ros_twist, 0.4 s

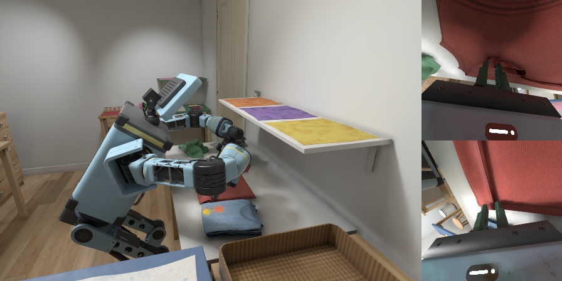R 387 -237 34, -50 4 -86, 86 -2 -51, 17. L 475 81 33, -54 8 -84, -13 -99 -1, 17. Base. Camera 169 -1121 598, 22 92 -33, 97 -23 -1

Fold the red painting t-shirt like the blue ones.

right_twist: {linear: {x: 0.016, y: -0.002, z: 0.021}, angular: {x: 0.01, y: -0.02, z: 0.00}}
right_gripper: {position: 0.026}
left_twist: {linear: {x: 0.018, y: -0.001, z: 0.008}, angular: {x: 0.00, y: 0.00, z: 0.00}}
left_gripper: {position: 0.030}
cmd_vel: {linear: {x: 0.000, y: 0.000}, angular: {z: 0.000}}
